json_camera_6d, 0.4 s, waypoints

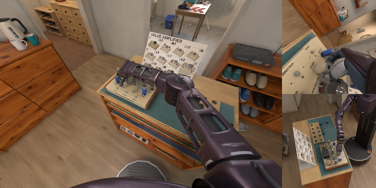R -108 -90 703, 20 38 90, -79 -48 38, 26, tips 13 20 105, 20 59 106, 6 58 106, -8 33 55, -18 33 50. Base. Head 5 52. Camera 611, 0 -62 -79
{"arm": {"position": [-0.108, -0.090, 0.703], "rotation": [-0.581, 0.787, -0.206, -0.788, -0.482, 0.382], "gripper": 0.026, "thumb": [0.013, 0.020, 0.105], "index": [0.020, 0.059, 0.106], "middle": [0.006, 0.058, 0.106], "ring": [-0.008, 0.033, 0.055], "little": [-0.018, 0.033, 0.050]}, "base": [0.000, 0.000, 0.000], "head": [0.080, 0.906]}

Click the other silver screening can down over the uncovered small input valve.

{"arm": {"position": [-0.108, -0.092, 0.701], "rotation": [-0.581, 0.787, -0.206, -0.788, -0.482, 0.382], "gripper": 0.009, "thumb": [0.015, 0.039, 0.099], "index": [0.019, 0.048, 0.102], "middle": [0.005, 0.049, 0.103], "ring": [-0.008, 0.033, 0.051], "little": [-0.017, 0.033, 0.047]}, "base": [0.000, 0.000, 0.000], "head": [0.080, 0.906]}
